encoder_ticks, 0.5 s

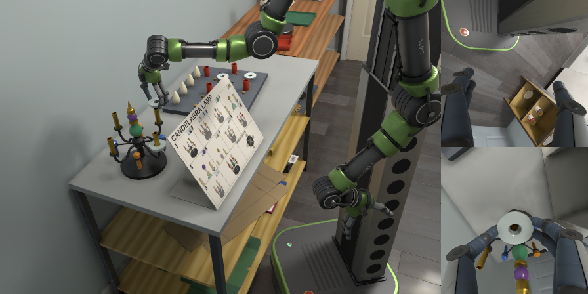R joints 6 21 76 -30 -69 -130, 634 -330 1011, -1 0 -100, -62 79 0, 52, tips 0 -35 145, 12 34 147, -12 34 147. L joints 1 -25 71 -1 -109 -1, 21 222 773, -39 0 -92, -92 0 39, 126, tips 0 75 145, 12 -74 147, -12 -74 147. Torso joints 830. Base. Camera 559 1006 1810, -9 -78 -62, -98 17 -7
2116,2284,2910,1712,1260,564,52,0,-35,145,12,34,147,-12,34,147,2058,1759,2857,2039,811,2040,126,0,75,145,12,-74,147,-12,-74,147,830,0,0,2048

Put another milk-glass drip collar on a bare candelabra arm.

2111,2296,2890,1714,1271,560,37,0,-25,144,12,26,145,-12,26,145,2059,1759,2857,2039,811,2040,126,0,75,145,12,-74,147,-12,-74,147,830,0,0,2048
